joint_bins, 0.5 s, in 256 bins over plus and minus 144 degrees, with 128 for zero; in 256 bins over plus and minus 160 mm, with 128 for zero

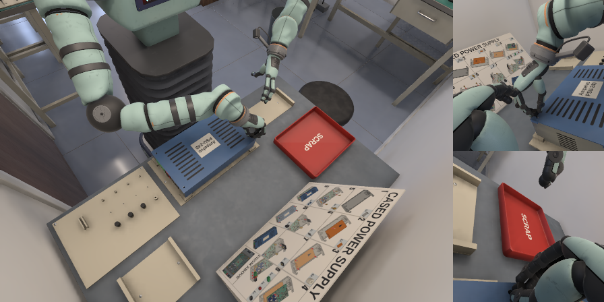R joints 49 25 -57 92 57 -63 35, 476 29 84, 5 5 -100, 64 76 7, 6, tips 13 29 104, 17 48 106, 4 47 105. L joints 72 74 -101 125 -1 -12 117, 378 123 152, -12 -49 -86, -84 52 -18, 81, tips 13 31 88, 18 -110 90, 3 -111 91. Torso joints 321. Base. Camera 699 -352 731, -31 37 -88, 65 75 8

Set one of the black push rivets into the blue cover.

128 128 128 127 130 129 127 0 128 128 128 128 128 128 128 128 128 128 128 128 128 128 128 128 255 128 128 128 128 128 128 128 128 128 128 128 128 128
